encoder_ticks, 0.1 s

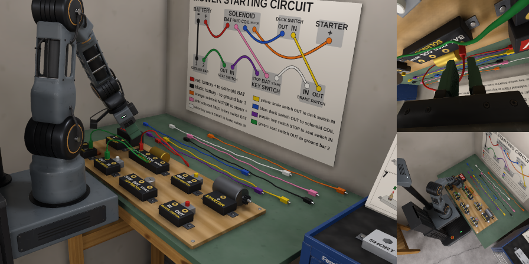R joints -35 4 139 -52 31 99, 382 137 956, 45 -17 -87, 35 94 0, 18. Torso joints 492. Base. Camera -314 -972 1448, 62 70 -35, 76 -65 4
1645,2091,3626,1459,2397,3179,18,492,0,0,2048

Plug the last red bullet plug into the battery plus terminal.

1679,2054,3537,1705,2504,2954,22,492,0,0,2048
